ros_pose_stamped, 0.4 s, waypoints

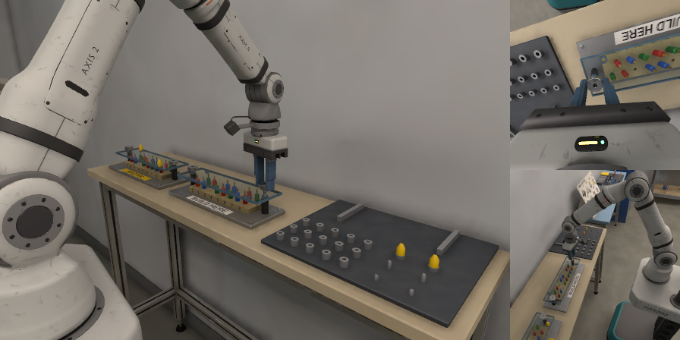R 558 122 89, 0 0 -100, 1 100 0, 29. Base. Camera 48 -515 373, 58 76 -29, 80 -61 -1
pose: {position: {x: 0.5577, y: 0.1217, z: 0.0887}, orientation: {x: -0.006, y: -1.000, z: -0.001, w: 0.001}}
gripper: {position: 0.0289}
base: {forward: 0.0000, left: 0.0000, turn_left: 0.000}

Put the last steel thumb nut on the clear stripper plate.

pose: {position: {x: 0.5577, y: 0.1217, z: 0.0767}, orientation: {x: -0.163, y: -0.987, z: -0.001, w: -0.001}}
gripper: {position: 0.0003}
base: {forward: -0.0002, left: 0.0000, turn_left: 0.000}
